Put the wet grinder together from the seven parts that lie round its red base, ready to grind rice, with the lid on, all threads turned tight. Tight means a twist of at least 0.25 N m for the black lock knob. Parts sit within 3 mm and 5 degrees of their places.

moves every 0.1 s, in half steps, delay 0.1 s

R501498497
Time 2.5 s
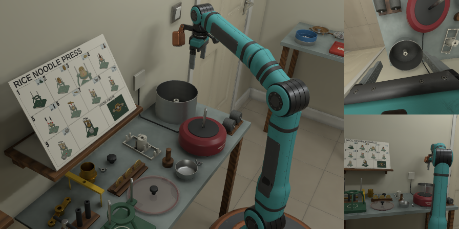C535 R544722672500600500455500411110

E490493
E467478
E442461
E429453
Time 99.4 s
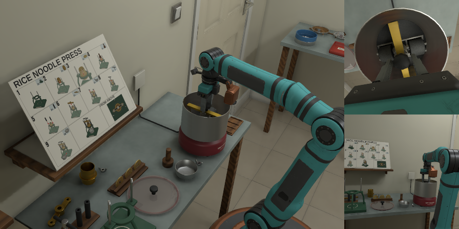C535 R553749621500600500547500588051

R502498499500356500500
R501498498500350500500
R500498498500350500500
R500498498500348500500
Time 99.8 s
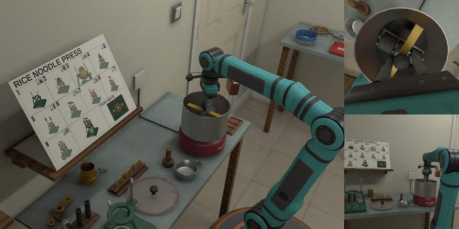C535 R553749621500600500472500596051

R501498498500348500500
R503498499502348501500
R503498500501350501500
R502498499501350502500
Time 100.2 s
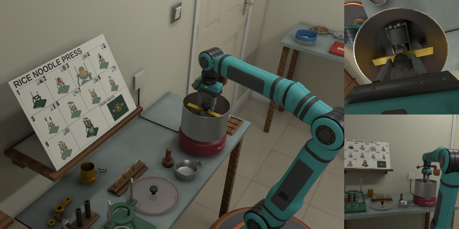C535 R553749621501600500410501544051

R502498499500350500500
R502500498500348500500
R502498498500348500500
R502498499499348502500
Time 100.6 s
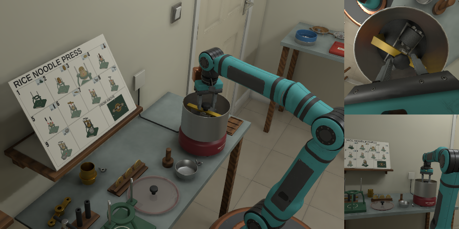C535 R553749621500600500407501464051

R503498499499348502500
R501498498500348500500
R502498499500350500500
R502498499500350500500
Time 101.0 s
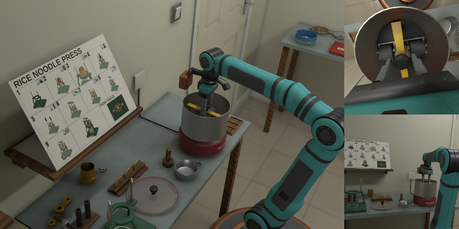C535 R553749621500600500454500411051

R502498499500350500500
R502498500500348500500
R500498498500348500500
R501498498498348499500
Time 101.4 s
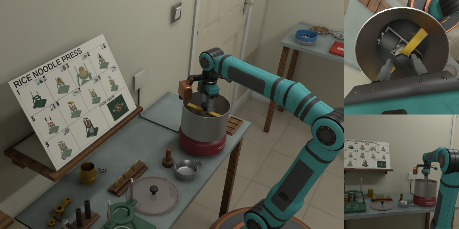C535 R553749621500600501544501410051

R501498498498348499500
R503498500499350499500
R503498501500350500500
R502498499500350500500
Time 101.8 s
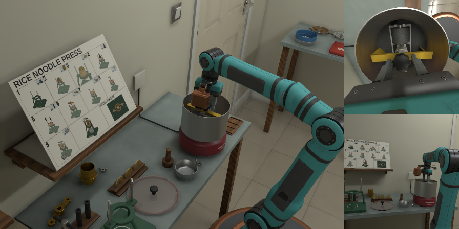C535 R553749621500600500592500462051

R502498500500356500500
R500498498500394500500
hold
R501498498500476500500
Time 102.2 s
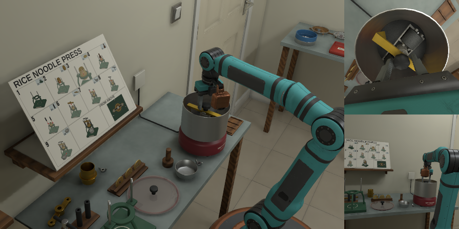C535 R553749621500600500591500542051

hold
hold
hold
hold
R503498499500500500460
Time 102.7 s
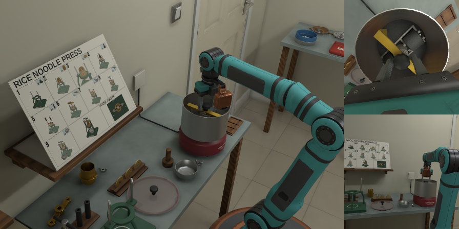C535 R553749621500600500588500547051

R503498499500500500460
R501498498500500500460
hold
R501498498500524500500
R501498498500568500500
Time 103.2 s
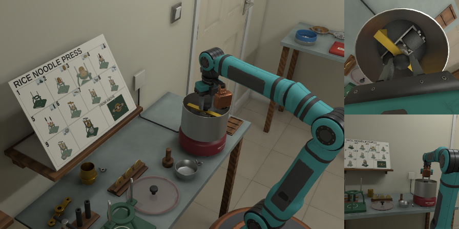C535 R553749621500600500588500547040

R501500498500612500500
R501500498500638500500
R502500498500648500500
R502500500500650500500
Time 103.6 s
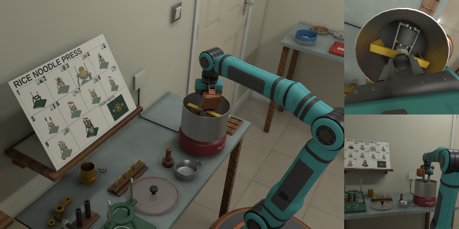C535 R553749621500600500600500492040

R502500500500650500500
R502500499500650500500
R502500499500652500500
R501500499500652500500
